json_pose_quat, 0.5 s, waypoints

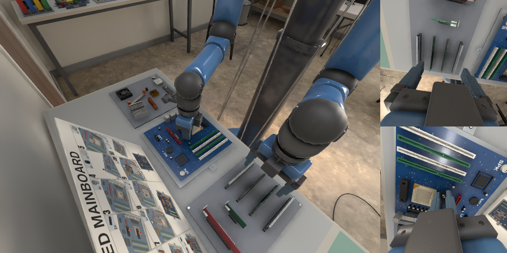R 438 -19 38, 0 0 -100, 86 51 0, 15. L 399 262 126, 0 0 -100, 0 -100 0, 94. Base. Camera 675 271 556, -40 -47 -78, -78 62 3
{"right": {"position": [0.438, -0.019, 0.038], "rotation": [0.000, 0.496, 0.868, 0.001], "gripper": 0.015}, "left": {"position": [0.399, 0.262, 0.126], "rotation": [0.000, -1.000, 0.000, 0.000], "gripper": 0.094}, "base": [0.000, 0.000, 0.000]}

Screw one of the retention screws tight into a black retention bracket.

{"right": {"position": [0.438, -0.020, 0.038], "rotation": [-0.001, -0.031, 1.000, 0.001]}}
